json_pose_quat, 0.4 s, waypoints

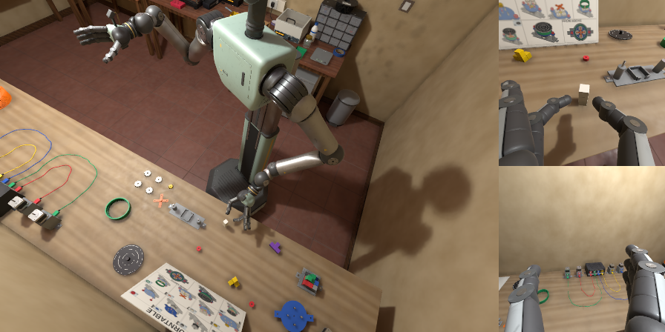R 512 -397 577, 98 19 -7, 20 -97 13, 126, tips 0 -75 145, 23 74 147, 0 74 147, -23 74 147. L 371 345 76, 86 13 -50, 13 -99 -3, 32, tips 0 26 145, 23 -96 135, 0 -24 146, -23 -101 131. Base. Camera 623 587 1153, -40 -33 -86, -77 63 12
{"right": {"position": [0.512, -0.397, 0.577], "rotation": [0.021, -0.722, -0.121, -0.681], "gripper": 0.126, "thumb": [0.000, -0.075, 0.145], "index": [0.023, 0.074, 0.147], "middle": [0.000, 0.074, 0.147], "ring": [-0.023, 0.074, 0.147]}, "left": {"position": [0.371, 0.345, 0.076], "rotation": [0.045, -0.864, -0.051, -0.499], "gripper": 0.032, "thumb": [0.000, 0.026, 0.145], "index": [0.023, -0.096, 0.135], "middle": [0.000, -0.024, 0.146], "ring": [-0.023, -0.101, 0.131]}, "base": [0.000, 0.000, 0.000]}

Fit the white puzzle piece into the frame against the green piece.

{"left": {"position": [0.405, 0.346, 0.055], "rotation": [0.035, -0.863, -0.038, -0.502], "gripper": 0.031, "index": [0.023, -0.100, 0.131], "ring": [-0.023, -0.103, 0.128]}}
